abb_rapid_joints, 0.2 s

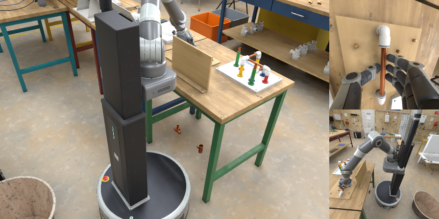R joints -58 47 -24 101 5 22 27, 591 356 61, 36 1 -93, 93 2 36, 11, tips 0 -20 176, 30 14 178, 0 14 178, -30 14 178. Torso joints 782. Base. Camera -563 -973 936, 46 64 -62, 82 -58 2
MoveAbsJ [-57.7,46.9,-23.9,100.6,4.8,22.1,27.3], vmax, fine, tool0;
g_MoveTo 11.3;
Set_thumb [0.0,-20.3,176.2];
Set_index [30.3,14.0,178.5];
Set_middle [0.0,14.3,178.2];
Set_ring [-30.3,14.1,178.4];
Set_torso [781.8];
Set_base [0.0,0.0,0.0];

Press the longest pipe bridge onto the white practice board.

g_MoveTo 0.0;
Set_thumb [0.0,-0.9,168.1];
Set_index [30.3,3.8,174.3];
Set_middle [0.0,5.5,174.6];
Set_ring [-30.3,6.1,174.2];
